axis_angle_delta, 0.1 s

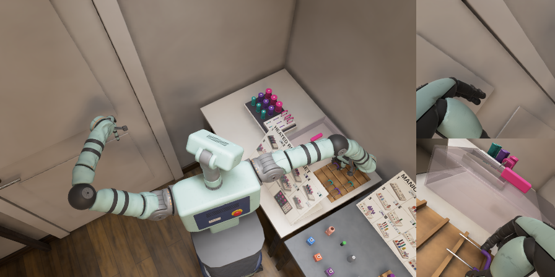R 66 -669 22, -1 21 -98, 99 14 2, 18, tips 13 18 105, 13 61 105, 5 37 56. L 440 329 414, 0 0 -100, -100 0 0, 81, tips 13 10 103, 18 -89 104, 3 -90 105. Base. Camera -431 72 1617, 49 -9 -87, -32 -95 -8

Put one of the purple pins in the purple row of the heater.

right position: 0.1 -0.5 0.6; rotation: -0.98 -0.18 0.01 5.8; gripper: 0.3; thumb: 0.1 0.6 -0.1; index: 0.1 -0.6 -0.1; middle: 0.0 0.0 -0.2
left position: 0.0 0.0 0.0; rotation: -1.00 0.00 -0.04 0.1
base: 0.0 0.0 0.0
